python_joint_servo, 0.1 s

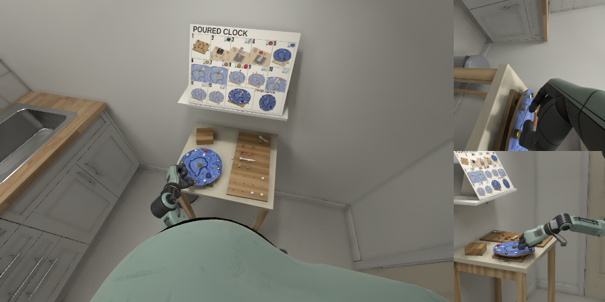R joints -22 -8 115 -41 -61 -16, 562 28 63, 35 -68 -64, 90 43 3, 9, tips 22 36 129, 24 76 131, 8 52 90, -13 48 79. Torso joints 710. Base. Head -17 53. Camera 101 -22 822, 58 -18 -80, -30 -96 0
arm.servo_j([-0.385, -0.135, 2.009, -0.712, -1.072, -0.285])
arm.gripper.move(0.009)
arm.move_thumb(0.022, 0.036, 0.129)
arm.move_index(0.024, 0.076, 0.131)
arm.move_middle(0.008, 0.052, 0.090)
arm.move_ring(-0.013, 0.048, 0.079)
torso.move(0.710)
base.move(0.000, 0.000, 0.000)
head.move(-0.300, 0.920)

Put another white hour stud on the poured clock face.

arm.servo_j([-0.228, -0.153, 2.117, -0.431, -1.128, -0.437])
arm.gripper.move(0.008)
arm.move_thumb(0.022, 0.037, 0.129)
arm.move_index(0.023, 0.075, 0.131)
arm.move_middle(0.008, 0.052, 0.089)
head.move(-0.298, 0.920)
